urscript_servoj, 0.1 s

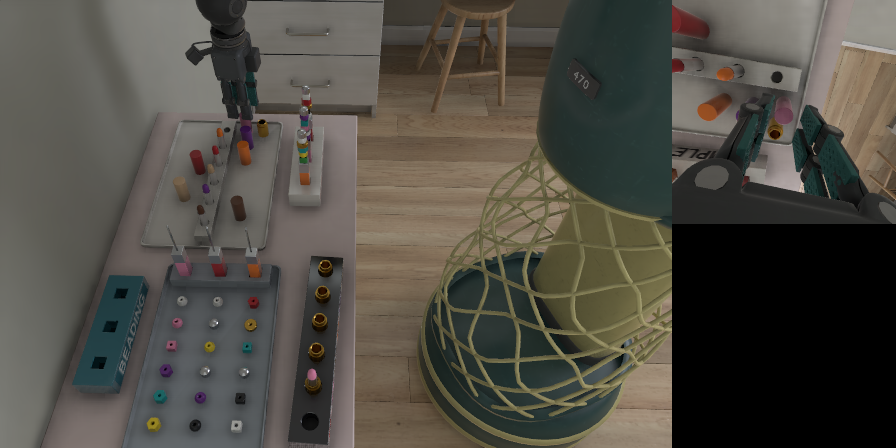R joints 135 33 -3 115 -57 -25 57, 606 -433 80, -1 0 -100, -49 -87 1, 34. Torso joints 671. Camera 716 446 796, -20 -57 -79, -94 34 0
servoj([2.3565, 0.5788, -0.0495, 2.0151, -0.9976, -0.4436, 1.0036])
rq_move(179)
set_torso([0.671])

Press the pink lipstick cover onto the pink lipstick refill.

servoj([2.3392, 0.5746, -0.0478, 2.0087, -0.9984, -0.4320, 1.0059])
rq_move(188)
